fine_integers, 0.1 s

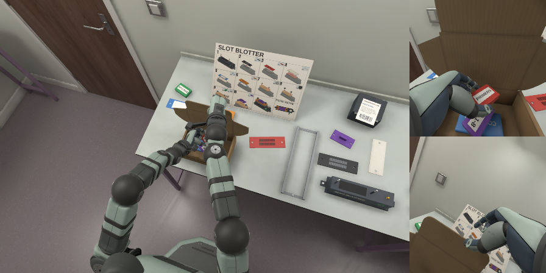R 678 50 328, 38 38 -84, 92 -3 40, 18, tips 12 17 105, 13 60 105, 5 37 62, -8 34 55. L 632 75 111, 37 -67 -64, -87 -49 1, 25, tips 12 -12 104, 12 -63 105, 5 -38 53, -9 -36 46. Base. Camera 219 -181 1184, 35 23 -91, 33 -94 -11
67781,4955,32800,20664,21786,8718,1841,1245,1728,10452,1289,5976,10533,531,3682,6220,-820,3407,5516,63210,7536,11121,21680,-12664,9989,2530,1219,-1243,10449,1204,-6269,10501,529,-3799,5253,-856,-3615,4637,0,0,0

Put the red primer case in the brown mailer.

69000,4876,32775,20247,21866,8661,1682,1245,1857,10447,1239,5990,10528,528,3647,6211,-844,3395,5489,63242,7657,11130,21667,-12649,10010,981,1263,-2138,10355,1314,-5362,10336,531,-3801,5244,-854,-3618,4630,3,-3,-1
